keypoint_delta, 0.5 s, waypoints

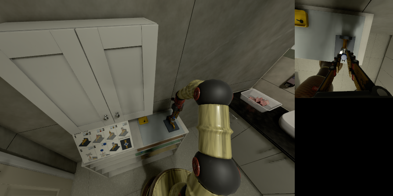R 257 791 546, -1 100 -1, 90 1 44, 21. Camera 965, 0 70 71, 100 0 0

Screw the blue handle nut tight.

R501500500487501493514501506
